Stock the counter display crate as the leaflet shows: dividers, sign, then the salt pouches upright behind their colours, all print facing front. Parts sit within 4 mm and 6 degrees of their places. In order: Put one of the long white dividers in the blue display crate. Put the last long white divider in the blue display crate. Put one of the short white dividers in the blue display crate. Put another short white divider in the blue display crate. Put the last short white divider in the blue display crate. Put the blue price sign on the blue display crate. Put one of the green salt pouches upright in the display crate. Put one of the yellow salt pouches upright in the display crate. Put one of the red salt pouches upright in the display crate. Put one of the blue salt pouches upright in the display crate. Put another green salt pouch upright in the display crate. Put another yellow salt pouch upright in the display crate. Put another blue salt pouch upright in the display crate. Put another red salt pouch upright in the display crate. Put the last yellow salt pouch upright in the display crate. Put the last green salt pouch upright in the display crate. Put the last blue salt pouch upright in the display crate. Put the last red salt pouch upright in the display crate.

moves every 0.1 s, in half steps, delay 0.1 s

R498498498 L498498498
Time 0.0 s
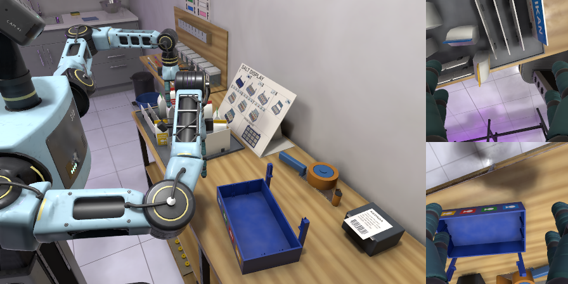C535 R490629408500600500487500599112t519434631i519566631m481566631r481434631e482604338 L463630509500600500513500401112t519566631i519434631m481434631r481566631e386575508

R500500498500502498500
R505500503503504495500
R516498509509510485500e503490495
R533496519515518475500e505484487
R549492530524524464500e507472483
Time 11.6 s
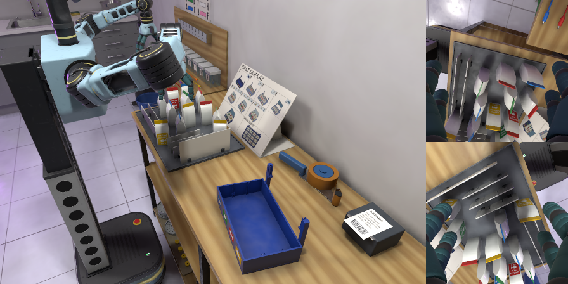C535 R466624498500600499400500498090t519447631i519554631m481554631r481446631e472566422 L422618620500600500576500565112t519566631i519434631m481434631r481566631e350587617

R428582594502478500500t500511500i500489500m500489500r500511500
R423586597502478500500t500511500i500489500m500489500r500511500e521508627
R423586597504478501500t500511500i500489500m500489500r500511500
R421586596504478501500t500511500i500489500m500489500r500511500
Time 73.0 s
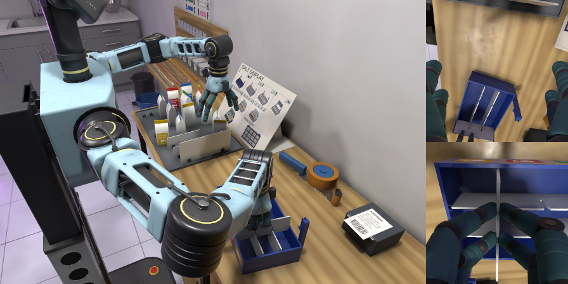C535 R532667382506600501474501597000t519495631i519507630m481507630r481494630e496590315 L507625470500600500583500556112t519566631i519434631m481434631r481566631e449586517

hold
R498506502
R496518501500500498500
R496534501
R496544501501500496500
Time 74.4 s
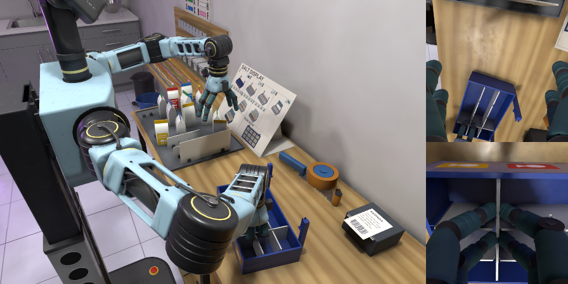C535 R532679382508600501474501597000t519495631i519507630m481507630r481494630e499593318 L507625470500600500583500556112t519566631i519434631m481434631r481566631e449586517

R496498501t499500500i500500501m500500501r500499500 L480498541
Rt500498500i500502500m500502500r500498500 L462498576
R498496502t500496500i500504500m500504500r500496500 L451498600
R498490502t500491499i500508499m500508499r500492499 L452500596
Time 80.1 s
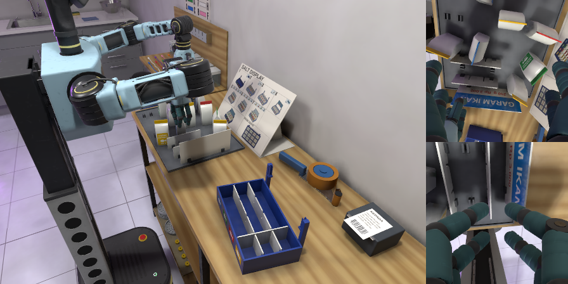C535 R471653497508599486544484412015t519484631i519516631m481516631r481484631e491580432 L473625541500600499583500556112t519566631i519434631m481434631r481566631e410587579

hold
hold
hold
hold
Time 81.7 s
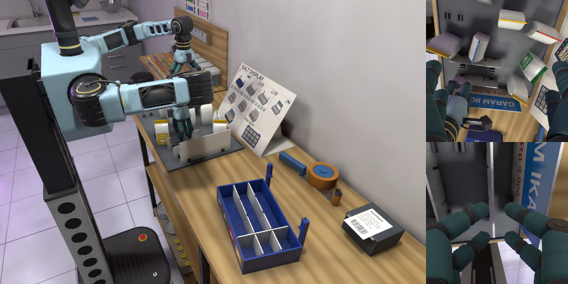C535 R472672496507599485544484412015t519484631i519516631m481516631r481484631e491591437 L473625540500600500583500556112t519566631i519434631m481434631r481566631e410587579

hold
hold
R498500498
hold
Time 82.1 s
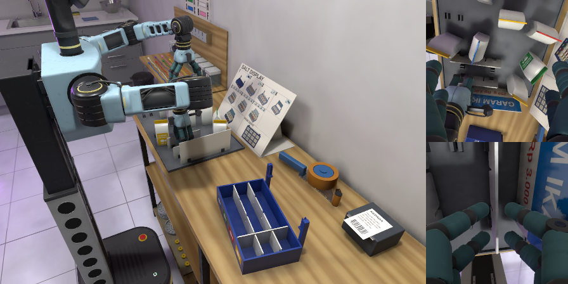C535 R472677496507599486544484412015t519484631i519516631m481516631r481484631e490593437 L473625540500600500583500556112t519566631i519434631m481434631r481566631e410587579

R498502498
R498510498
R499520496
R498528498
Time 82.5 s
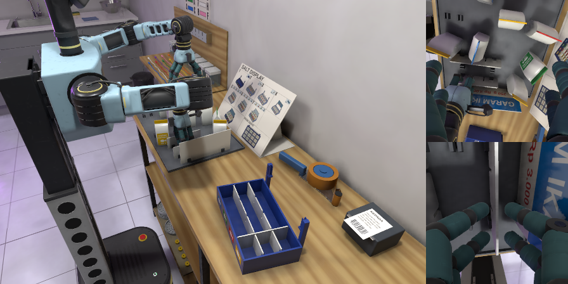C535 R472678496507599486544484412015t519484631i519516631m481516631r481484631e490593437 L473625540500600500583500556112t519566631i519434631m481434631r481566631e410587579

R498528498
R498520498
hold
hold
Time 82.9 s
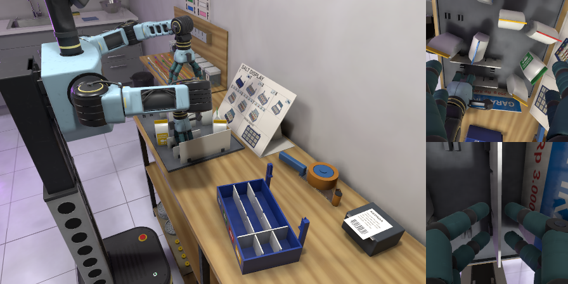C535 R472682496507599486544484412015t519484631i519516631m481516631r481484631e490596438 L473625540500600500583500556112t519566631i519434631m481434631r481566631e410587579

hold
Rt500504500i500496500m500496500r500504500
hold
Rt500504500i500496500m500496500r500504500
Rt500504500i500496500m500496500r500504500
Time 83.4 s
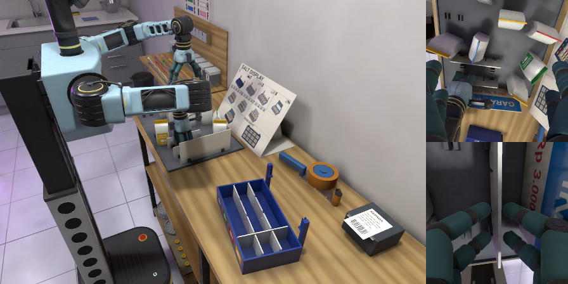C535 R472682496507599486544484412009t519487631i519513631m481513631r481487631e490596438 L473625540500600500583500556112t519566631i519434631m481434631r481566631e410587579

Rt500504500i500496500m500496500r500504500
Rt500504500i500496500m500496500r500504500
Rt500504500i500496500m500496500r500504500
Ri500495500m500496500r500504500
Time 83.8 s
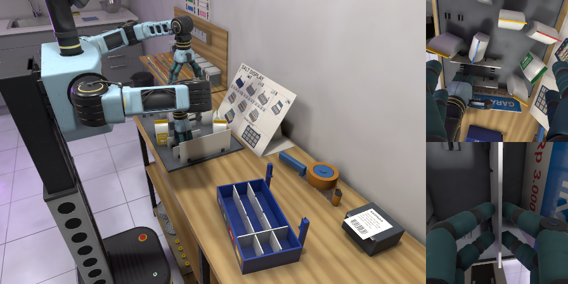C535 R472682496507599486544484412001t519492631i519509631m481509631r481491631e490596438 L473625540500600500583500556112t519566631i519434631m481434631r481566631e410587579

Rt500499500i500501500m500501500r500505500
R498498500t500505497i500492496m500492496r500507496
R498496500502502502500t500515492i500478487m500478488r500521488
R498488500504502503500t500523486i500466476m500466476r500531477
R498476498507500504500t500523485i500465474m500465474r500533475
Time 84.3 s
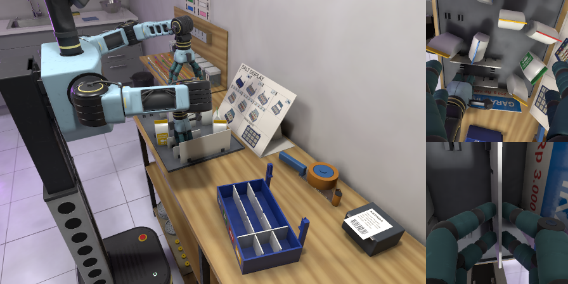C535 R472682496507599486544485411000t519493630i519508631m481508630r481493630e490596438 L473625540500600500583500556112t519566631i519434631m481434631r481566631e410587579

R499454496511500504500t500523486i500466475m500466475
R499434496517500507500t500522487r500532476
R501420496518500510500
R501420494516500509500
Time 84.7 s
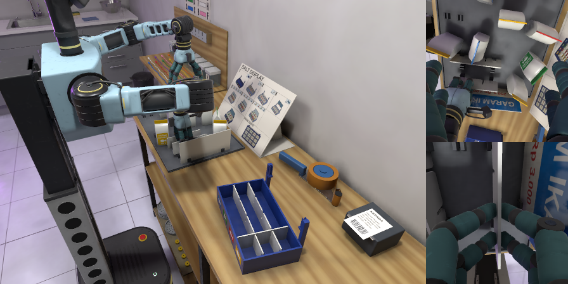C535 R472674496503600494544493410000t519495629i519507630m481507630r481494630e492591430 L473625540500600500583500556112t519566631i519434631m481434631r481566631e410587580

R501434496
R498452498505500503500
R498474500
hold
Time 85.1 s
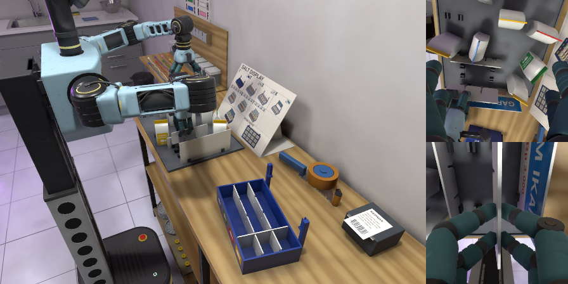C535 R472663496500600501544501410000t519495629i519507630m481507630r481494630e493587425 L473625540500600500583500556112t519566631i519434631m481434631r481566631e410587579

hold
hold
hold
R498482498
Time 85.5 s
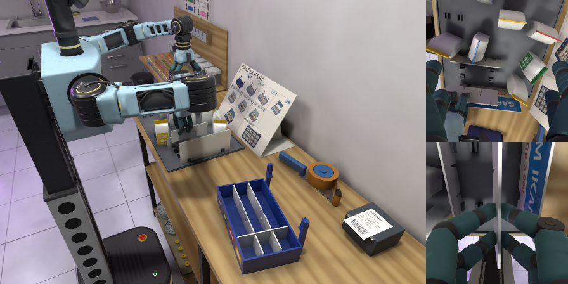C535 R472662496499600500544501410000t519495629i519507630m481507630r481494630e493587425 L473625540500600500583500556112t519566631i519434631m481434631r481566631e410587579

R501462496500502500500
R507436487500512500500e500466480
R516424473498526500500e499458465
R538438444498554498500e498464438
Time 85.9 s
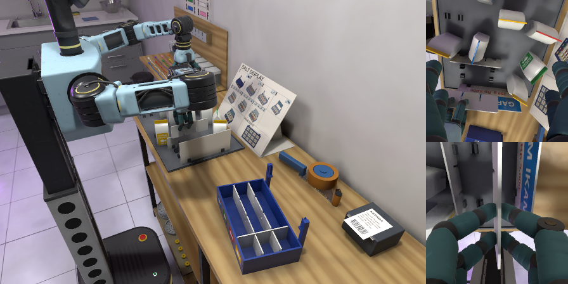C535 R473653494500600501538501408000t519495629i519507630m481507630r481494630e493582421 L473625540500600500583500556112t519566631i519434631m481434631r481566631e410587580

R558464416496582497500e496478409
R575490393496606497500
R583506382494618499500
R586514376494622499500
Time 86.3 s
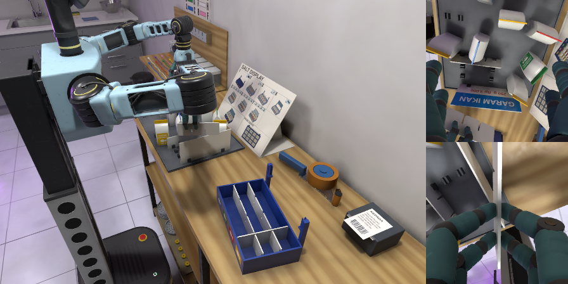C535 R485649478501600499483499401000t519495629i519507630m481507630r481494630e492580404 L473625540500600500583500556112t519566631i519434631m481434631r481566631e410588579

R586516376492624500500
R586516375492624500500
R586514376492624500500e464512415
R586514375494624501500e462512425
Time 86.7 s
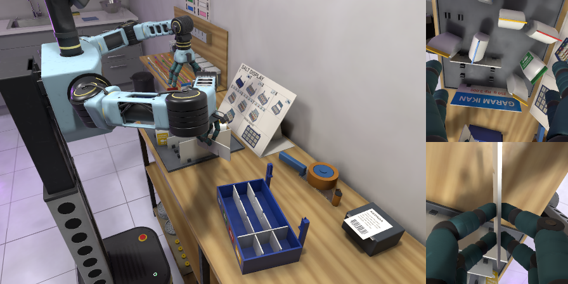C535 R501652457498600496421496439000t519495629i519507630m481507630r481494630e487583385 L473625540500600500583500556112t519566631i519434631m481434631r481566631e410587579

R586514376493624503500
R584516374495626503500t499521488
R584516374495626503500
R584516374495624503500
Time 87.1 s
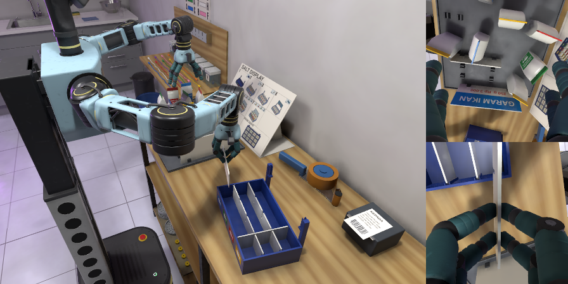C535 R517654436493600498401493510000t519494629i519507630m481507630r481494630e480586374 L473625540500600500583500556112t519566631i519434631m481434631r481566631e410587580

R586514375497624505500
R584514376497624505500
R584516378499622504500
R576522387500612502500e498506500
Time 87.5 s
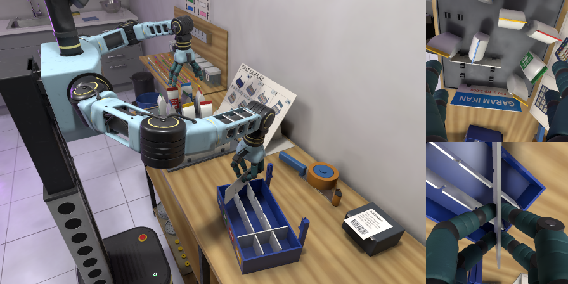C535 R530656418489599503427490568000t518494629i519507630m481507630r481494630e477588370 L473625540500600500583500556112t519566631i519434631m481434631r481566631e410587580

R564530403500598502500e507502507
R544532431498568500500e510504510
R524530460498540500500
R509520484
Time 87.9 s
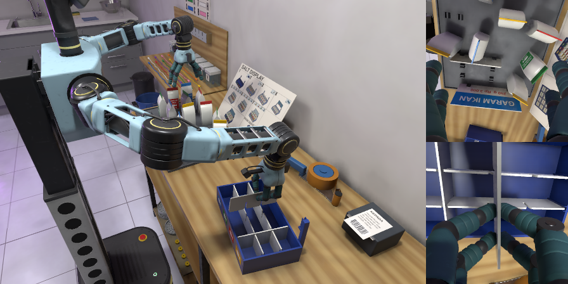C535 R541662402490599509472488595000t518494629i519507630m481507630r481494630e477589370 L474625540500600500583500556112t519566631i519434631m481434631r481566631e410587579

hold
R498502500498502498500
hold
hold
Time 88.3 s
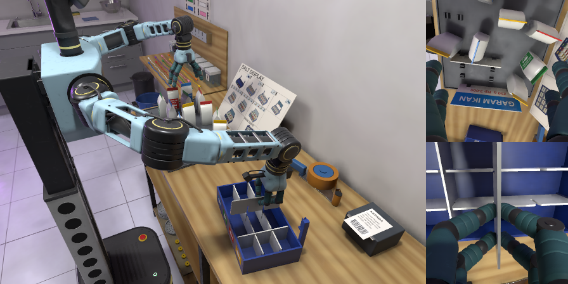C535 R542664401491599509477489597000t518494629i519507630m481507630r481494630e477589370 L473625540500600500583500556112t519566631i519434631m481434631r481566631e410587579

R495500503498500500500
R496502507496500499500
R496504507
R497504505
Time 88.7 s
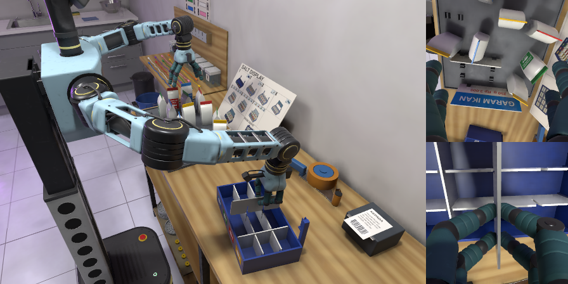C535 R542664402491599508477490597000t518494629i519507630m481507630r481494630e477589371 L473625540500600500583500556112t519566631i519434631m481434631r481566631e410587579

R496510501
R496514499
R500512500
R502508502500500502500t501520488i500466474m500466474
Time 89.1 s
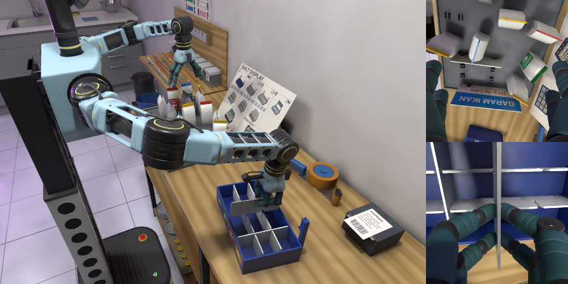C535 R542666402491599507477491597000t518494629i519507630m481507630r481494630e478590371 L473625540500600500583500556112t519566631i519434631m481434631r481566631e410587579

R504504503
R502502502498500500500
R498504502499500494500
R494506501502500490500
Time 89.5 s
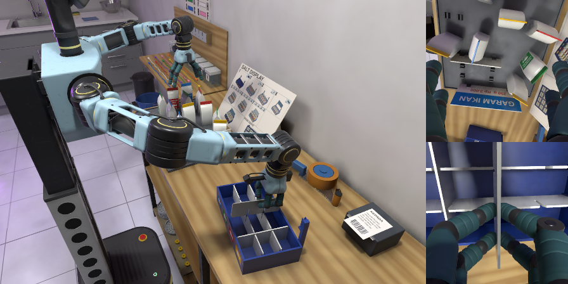C535 R543668402491599507477491597000t519494629i519507630m481507630r481494630e479590373 L474625540500600500583500556112t519566631i519434631m481434631r481566631e410587579

R490510498502500488500
R490510498502500490500
R492508500502500492500
hold
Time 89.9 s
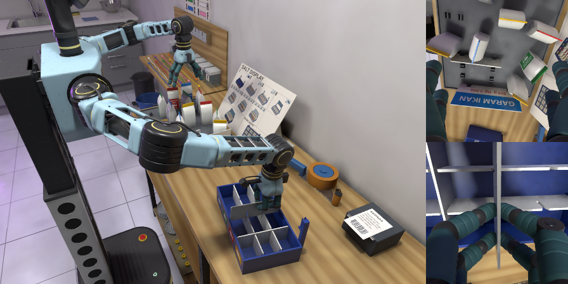C535 R542670402497600508476492597000t519494629i519507630m481507630r481494630e476591369 L474625540500600500583500556112t519566631i519434631m481434631r481566631e410587579

hold
hold
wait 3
R495496503
hold
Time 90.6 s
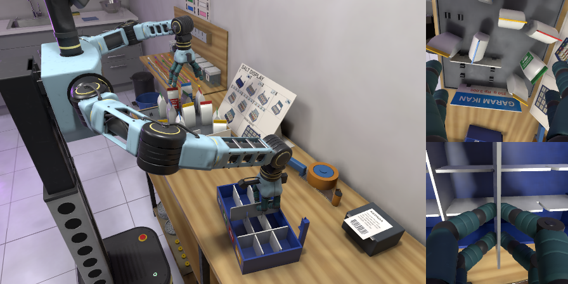C535 R542670402498600508476491597000t519494629i519507630m481507630r481494630e476591369 L473625540500600500583500556112t519566631i519434631m481434631r481566631e410587579

hold
hold
R498506500
R498516500
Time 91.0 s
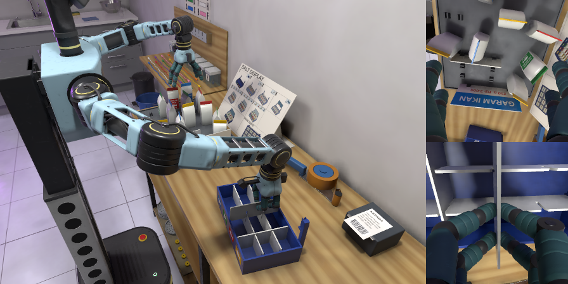C535 R542670402498600508476491597000t519494629i519507630m481507630r481494630e476591368 L473625540500600500583500556112t519566631i519434631m481434631r481566631e410587579

R498532500
R498544502
R496548501500500500500
R496544501t500520489r500533475
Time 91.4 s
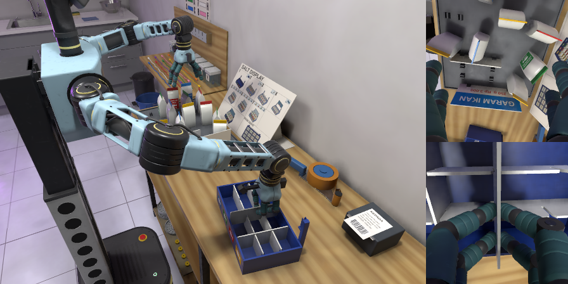C535 R542676402498600508476491597000t519494629i519507630m481507630r481494630e477592370 L473625540500600500583500556112t519566631i519434631m481434631r481566631e410587579

R496530501
R498518502
R498508500
hold
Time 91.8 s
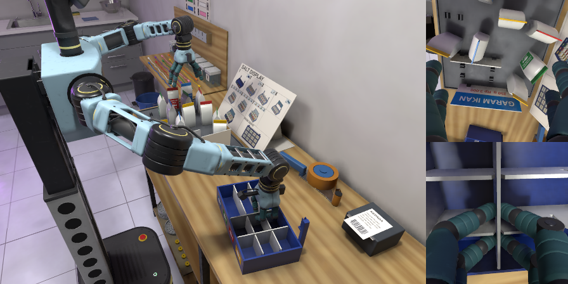C535 R542682402498600508476491597000t519494630i519507630m481507630r481494630e478594372 L473625540500600500583500556112t519566631i519434631m481434631r481566631e410587579

hold
R496498501t500515492i500472482m500472482r500526483 L491500515
R496496501t500505498i500490495m500490495r500510495 L484500527
Rt500499500i500501500m500501500r500499500 L480500537
R498494502t500497500i500503500m500503500r500497500 L478498536
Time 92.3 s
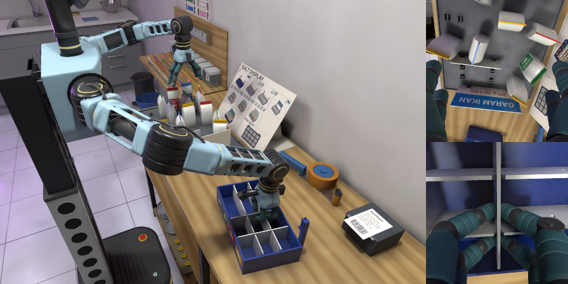C535 R542682402498600508476491597000t519494630i519507630m481507630r481494630e478594372 L472625543500600500583500556112t519566631i519434631m481434631r481566631e407588581

R498486502t500495500i500505500m500505500r500495500 L484498527
R498472502t500492500i500507500m500507500r500492500
R495444505500496500500
R489422514498488500500t500495501r500495501
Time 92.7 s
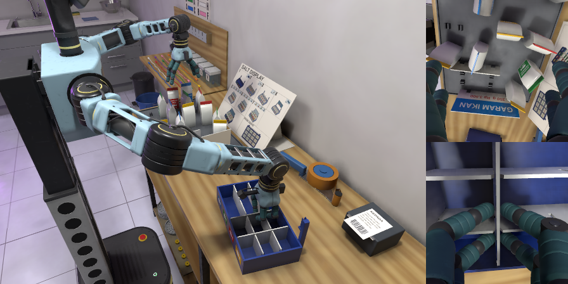C535 R542679402498600508476491597010t519487630i519513631m481513631r481488630e477593370 L470625547500600500583500556112t519566631i519434631m481434631r481566631e404588583

R472418539494466499500
R449430569489440496500
R429452602485414493500
R414470622484396489500e510484512
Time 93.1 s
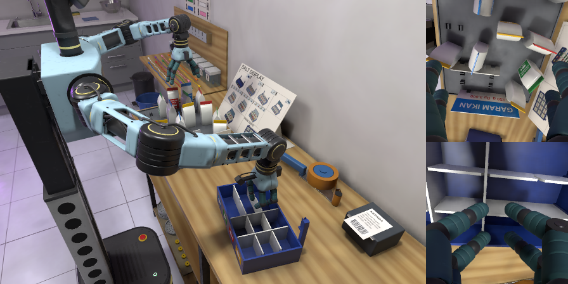C535 R536666410499600504454496589016t519484631i519516631m481516631r481484631e475590368 L470625547500600500583500556112t519566631i519434631m481434631r481566631e404588583

R408480633484386487500e520484522
R403484636487382485500e527484530
R404486634489382482500e528486532
R402486633494382480500e533486541
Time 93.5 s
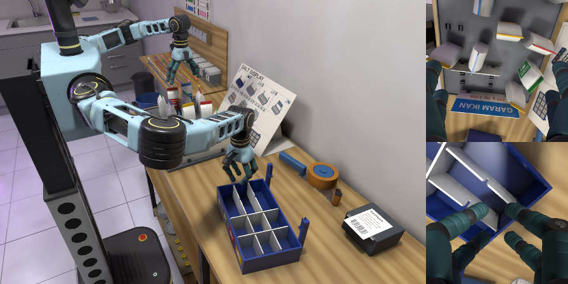C535 R523663429507600496413508548016t519484631i519516631m481516631r481484631e477588370 L470625547500600500583500556112t519566631i519434631m481434631r481566631e405588583

R402486631500382480500e532486543
R402486633504384480500
R404486632508384481500
R404488632510382482500
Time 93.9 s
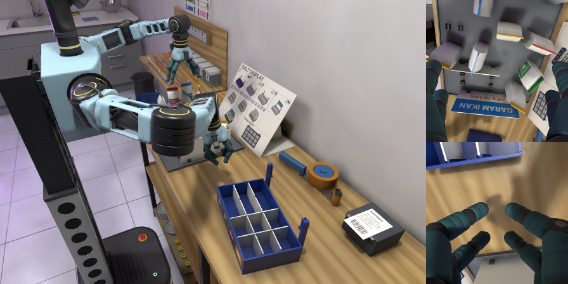C535 R507660452520598503404520480016t519484631i519516631m481516631r481484631e482585378 L470625547500600500583500556112t519566631i519434631m481434631r481566631e405588583

R404488632513382484500e534488564
R404488632517382487500
R407486630520382490500
R407486630522382492500
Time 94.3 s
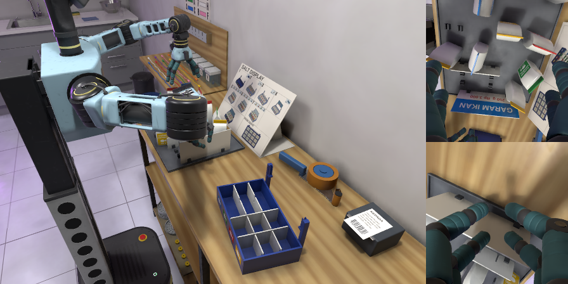C535 R490658475520595524442532425016t519484631i519516631m481516631r481484631e488583389 L470625547500600500583500556112t519566631i519434631m481434631r481566631e405588583

R409486631525382497500e523500580
R411490629524384501500
R421506617524396503500
R434528597520414504500
